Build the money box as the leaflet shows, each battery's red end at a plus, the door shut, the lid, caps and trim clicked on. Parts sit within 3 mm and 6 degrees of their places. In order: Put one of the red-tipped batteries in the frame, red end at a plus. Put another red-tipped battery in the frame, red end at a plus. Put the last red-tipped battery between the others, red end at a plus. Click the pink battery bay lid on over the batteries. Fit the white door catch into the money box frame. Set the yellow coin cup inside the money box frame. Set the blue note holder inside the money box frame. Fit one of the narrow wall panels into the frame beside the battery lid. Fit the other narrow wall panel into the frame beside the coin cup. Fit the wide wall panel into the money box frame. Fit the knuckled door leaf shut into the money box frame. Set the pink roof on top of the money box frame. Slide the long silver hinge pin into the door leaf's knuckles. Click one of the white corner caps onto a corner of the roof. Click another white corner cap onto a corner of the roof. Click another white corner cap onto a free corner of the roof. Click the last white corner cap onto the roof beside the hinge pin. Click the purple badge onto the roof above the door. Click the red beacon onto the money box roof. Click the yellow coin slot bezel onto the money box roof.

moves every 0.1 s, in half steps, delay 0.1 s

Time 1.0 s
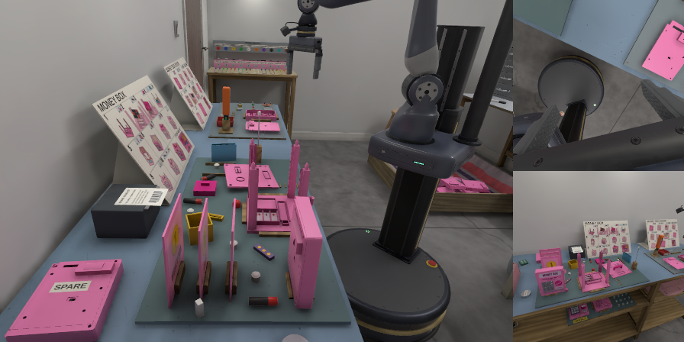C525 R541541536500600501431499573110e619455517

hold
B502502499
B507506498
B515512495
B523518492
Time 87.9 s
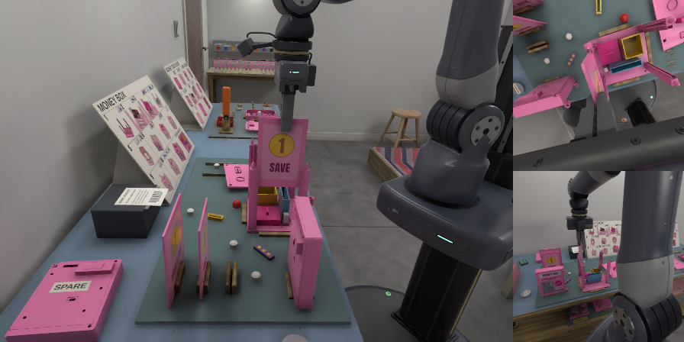C525 R514548395499600501498499600002e591455408

R501580502
R500576500
R500568500
R501552502
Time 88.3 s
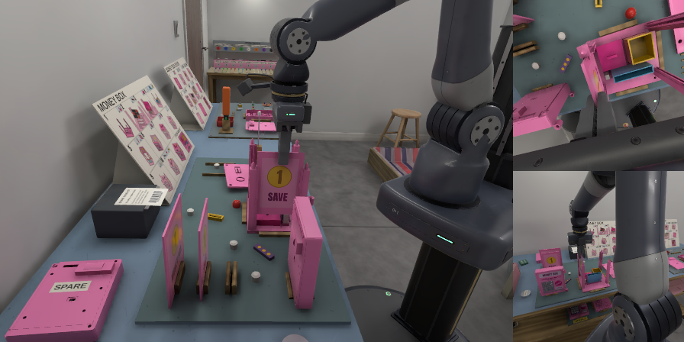C525 R514565395500600501498499600002e582458406

R501532502
R501512502
hold
hold
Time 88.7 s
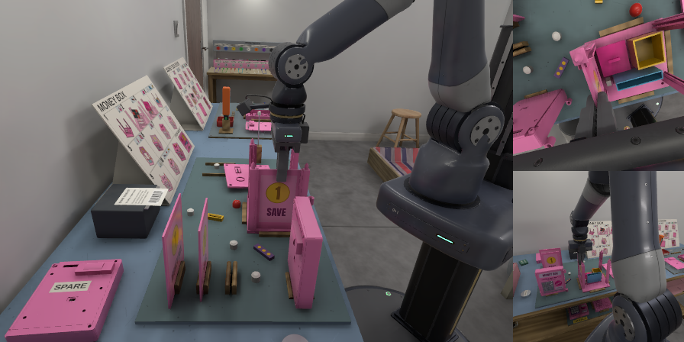C525 R514573395499600501497499600002e578460405

R500502500500500500511
hold
hold
R503498500
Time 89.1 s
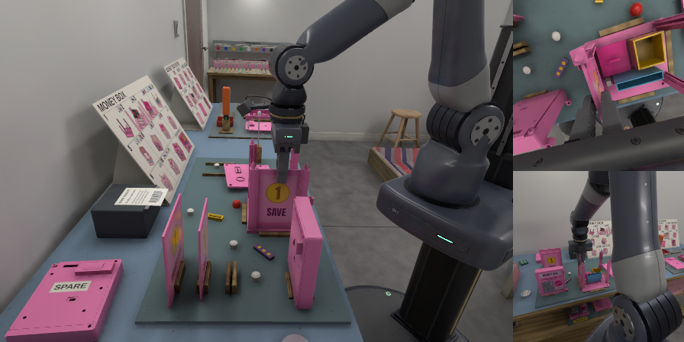C525 R514574395499600501497499600013e577460405

hold
hold
hold
R500472500500500500503
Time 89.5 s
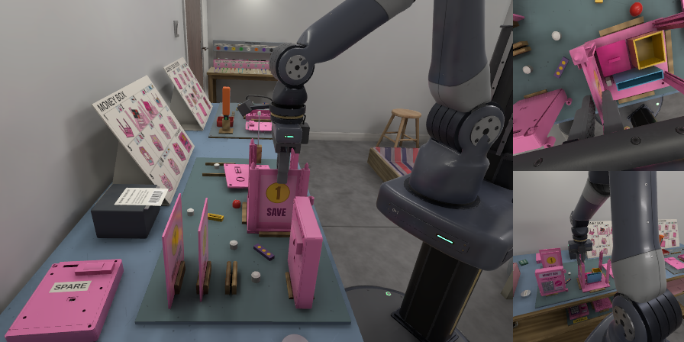C525 R514573395499600501497499600013e578460405

R497444500500496500500
R486432485500480500500
R471438469502462499500
R458462454502446499500
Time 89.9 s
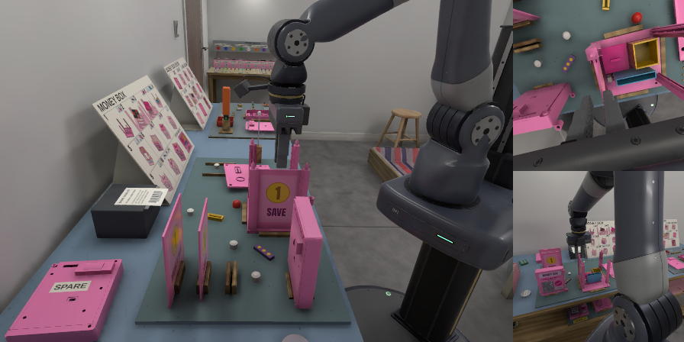C525 R512562393499600501487499599016e582458406

R450490448500438500500
R446504443500434500500
R447506445501432502500
R447504445501432502500
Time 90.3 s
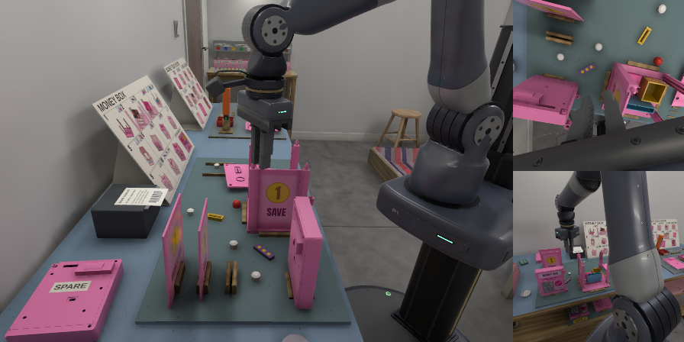C525 R501560381499600502443498582016e575461401

R449504446500432500500
R446504446498432501500
R447504445500432503500
R449502443500432503500
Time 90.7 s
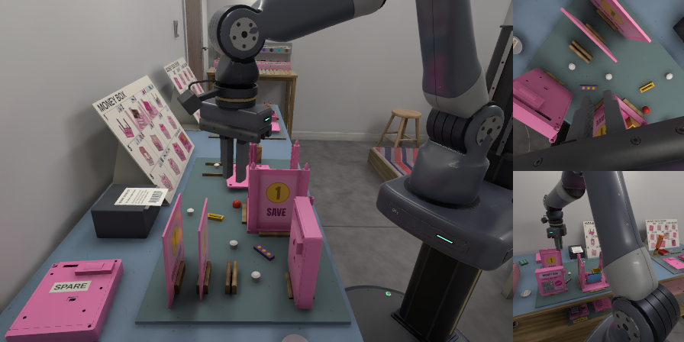C525 R489561369498600502410498543016e565468395

R453502448498436501500
R462502461498450501500
R475502474501466502500
R487500487501482502500
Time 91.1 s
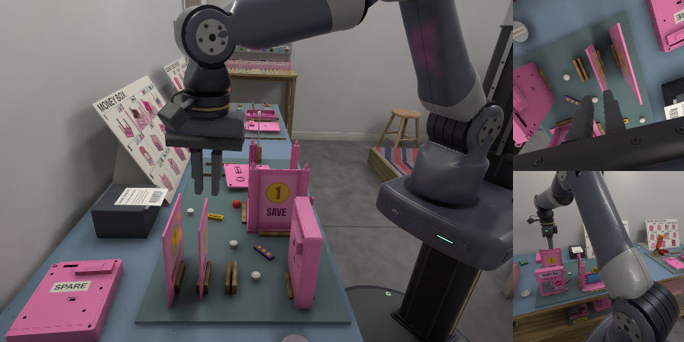C525 R479561359498600501400498502016e556476388

hold
R501496502
hold
hold
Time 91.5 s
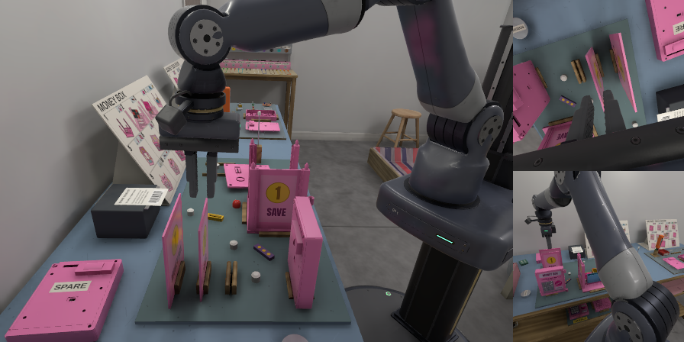C525 R478561357497600501400497497016e555478387

hold
R502498503
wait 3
R501518502
R501538502
R501546502
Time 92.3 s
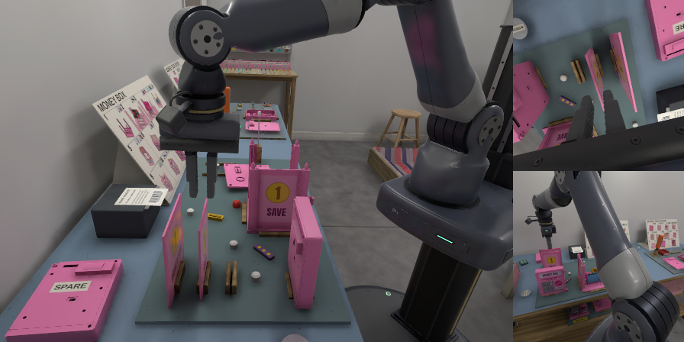C525 R478563358497600501400497497016e555478387

R501542502
R501538502
R501532502
R501518502
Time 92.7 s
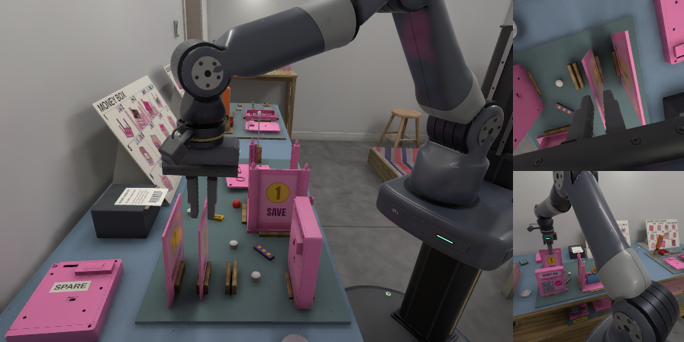C525 R478572358497600501400497497016e552481386

hold
hold
R503498500498500501484
hold
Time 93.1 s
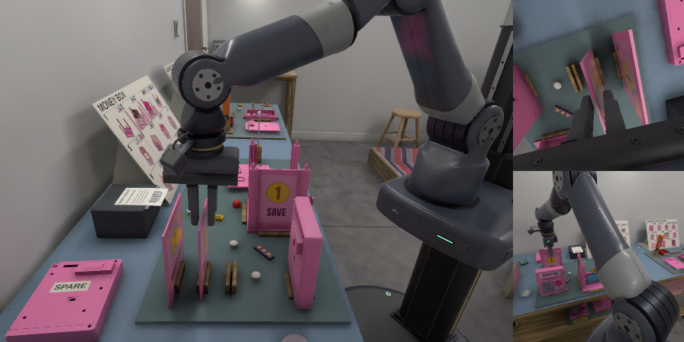C525 R478575358497600501400497497016e551482386

hold
hold
hold
hold
R501472502
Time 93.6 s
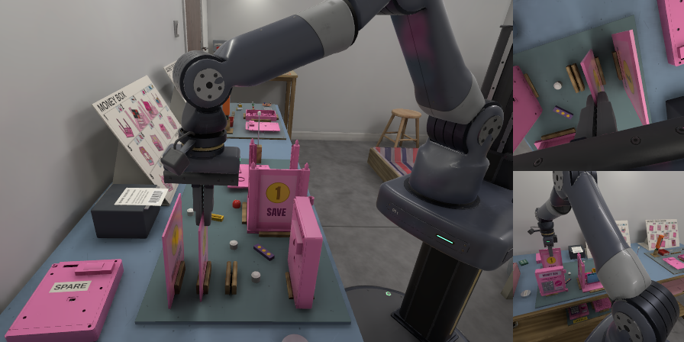C525 R478575357497600501400497497002e552481386

R501442502
R501414502
R501398502
R501392502
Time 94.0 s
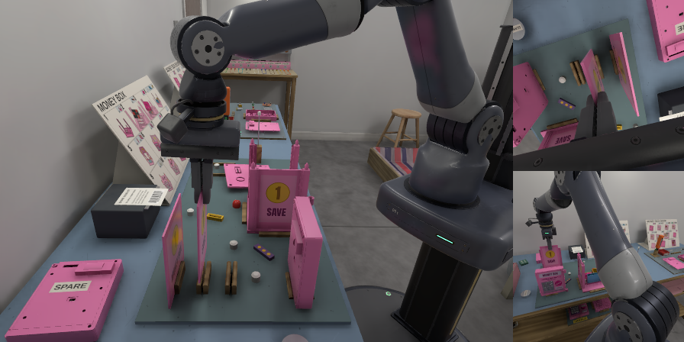C525 R478561358497600500400497497002e554478387

R502394503502502499500
R507396512500508497500
R513402527499516498500
R525420552500530500500
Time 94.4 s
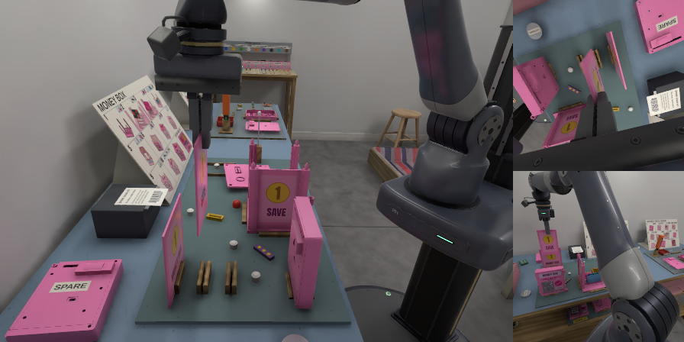C525 R479538359498600501400498502002e558474389

R536440573500544500500
R544464587500552500500
R547482595500556500500
R547492598499558498500
